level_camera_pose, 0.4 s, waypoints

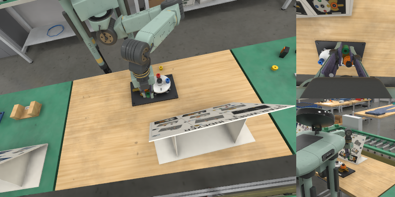R -81 548 337, 0 100 -1, -99 0 -17, 20. Base. Camera 674, -12 86 49, 99 14 0
R480637334500600499401500483020 B500500500

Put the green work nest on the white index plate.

R494639348501600500401501485000
